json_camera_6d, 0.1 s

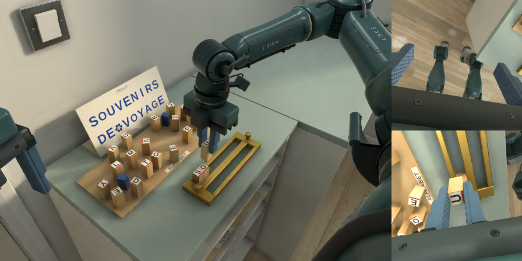R 28 31 657, -2 76 65, 76 43 -48, 19. L -207 98 296, -3 75 66, 39 -60 70, 110. Base. Camera 558, 3 -75 -66
{"right": {"position": [0.028, 0.031, 0.657], "rotation": [0.647, -0.486, 0.588, 0.762, 0.435, -0.479], "gripper": 0.019}, "left": {"position": [-0.207, 0.098, 0.296], "rotation": [-0.922, -0.273, 0.274, 0.386, -0.600, 0.701], "gripper": 0.110}, "base": [0.000, 0.000, 0.000]}

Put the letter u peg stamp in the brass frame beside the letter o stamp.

{"right": {"position": [0.034, 0.034, 0.662], "rotation": [0.616, -0.509, 0.602, 0.788, 0.413, -0.457], "gripper": 0.015}, "left": {"position": [-0.207, 0.099, 0.296], "rotation": [-0.922, -0.273, 0.274, 0.386, -0.600, 0.701], "gripper": 0.110}, "base": [0.000, 0.000, 0.000]}
